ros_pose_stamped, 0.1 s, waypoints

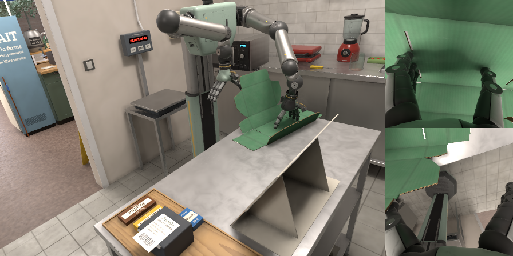R 386 -169 1051, 1 1 -100, 2 -100 -1, 126, tips 0 -103 125, 23 102 129, 0 103 129, -23 102 129. L 572 73 880, -20 2 -98, 2 -100 -3, 126, tips 0 76 145, 23 -75 146, 0 -74 147, -23 -74 147. Base. Camera 1393 -991 1516, -78 45 -44, 55 83 -11
right_pose: {position: {x: 0.3862, y: -0.1692, z: 1.0507}, orientation: {x: -1.000, y: -0.008, z: -0.003, w: 0.005}}
right_gripper: {position: 0.1261}
right_thumb: {thumb_x: 0.0000, thumb_y: -0.1032, thumb_z: 0.1246}
right_index: {index_x: 0.0230, index_y: 0.1024, index_z: 0.1285}
right_middle: {middle_x: 0.0000, middle_y: 0.1026, middle_z: 0.1286}
right_ring: {ring_x: -0.0230, ring_y: 0.1024, ring_z: 0.1287}
left_pose: {position: {x: 0.5723, y: 0.0732, z: 0.8796}, orientation: {x: -0.995, y: -0.009, z: 0.103, w: 0.013}}
left_gripper: {position: 0.1261}
left_thumb: {thumb_x: 0.0000, thumb_y: 0.0759, thumb_z: 0.1446}
left_index: {index_x: 0.0230, index_y: -0.0755, index_z: 0.1461}
left_middle: {middle_x: 0.0000, middle_y: -0.0736, middle_z: 0.1467}
left_ring: {ring_x: -0.0230, ring_y: -0.0736, ring_z: 0.1467}
base: {forward: 0.0000, left: 0.0000, turn_left: 0.000}

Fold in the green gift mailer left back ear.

right_pose: {position: {x: 0.4805, y: -0.1672, z: 1.0782}, orientation: {x: -1.000, y: -0.007, z: -0.005, w: 0.003}}
right_gripper: {position: 0.1258}
right_thumb: {thumb_x: 0.0000, thumb_y: -0.1041, thumb_z: 0.1236}
right_index: {index_x: 0.0230, index_y: 0.1027, index_z: 0.1286}
right_middle: {middle_x: 0.0000, middle_y: 0.1026, middle_z: 0.1287}
right_ring: {ring_x: -0.0230, ring_y: 0.1026, ring_z: 0.1288}
left_pose: {position: {x: 0.5714, y: 0.0740, z: 0.8713}, orientation: {x: -0.994, y: -0.002, z: 0.107, w: 0.001}}
left_gripper: {position: 0.1174}
left_thumb: {thumb_x: 0.0000, thumb_y: 0.0709, thumb_z: 0.1467}
left_index: {index_x: 0.0230, index_y: -0.0559, index_z: 0.1521}
left_middle: {middle_x: 0.0000, middle_y: -0.0740, middle_z: 0.1466}
left_ring: {ring_x: -0.0230, ring_y: -0.0735, ring_z: 0.1469}
base: {forward: -0.0002, left: 0.0002, turn_left: -0.001}
